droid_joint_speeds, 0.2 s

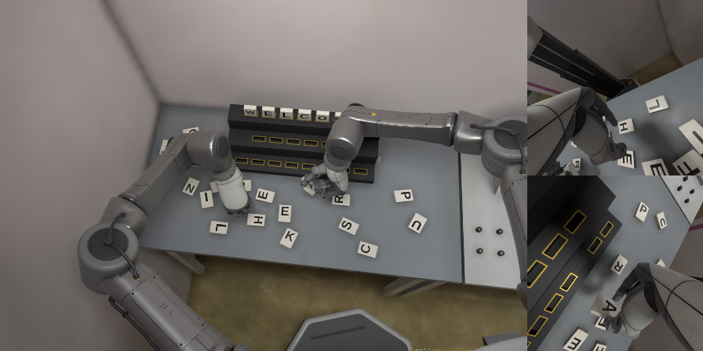R joints 77 32 -87 77 -77 68 -13, 571 46 945, 6 70 -71, -43 -62 -66, 16, tips 15 29 134, 16 73 135, 7 48 68, -11 46 61. L joints 76 58 -95 80 -59 78 27, 570 243 962, 21 -19 -96, 98 9 20, 19, tips 15 -26 134, 16 -76 135, 7 -47 80, -11 -44 71. Torso joints 813. Base. Camera 198 185 2088, 35 -1 -94, -19 -98 -6

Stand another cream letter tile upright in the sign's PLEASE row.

[-0.60, 0.36, 0.58, 0.02, 0.71, -0.39, -0.19, 0.99, 0.000, 0.000, 0.000, 0.000, 0.000, 0.000, 0.000, 0.000, 0.000, 0.000, 0.000, 0.000, 0.37, -0.44, -0.70, 0.23, -0.64, 0.35, 0.39, 0.82, 0.000, 0.000, 0.000, 0.000, 0.000, 0.000, 0.000, 0.000, 0.000, 0.000, 0.000, 0.000, 0.002, 0.000, 0.000, 0.00]
